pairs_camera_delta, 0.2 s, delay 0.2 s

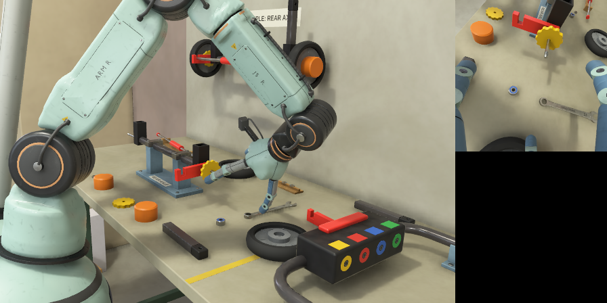R 32 63 949, -48 44 76, 85 3 52, 142, tips 0 -82 146, 71 41 147, -72 41 147. Base. Camera 422, 2 -97 -25

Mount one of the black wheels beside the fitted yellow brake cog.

position x=+30 y=+22 z=-34 rotation rx=-11.6 ry=-4.7 rz=-20.4 thumb thumb_x=+0 thumb_y=-1 thumb_z=+0 index index_x=-1 index_y=+0 index_z=+0 middle middle_x=+1 middle_y=-1 middle_z=+0 | base forward=+0 left=+0 turn_left=+0.0
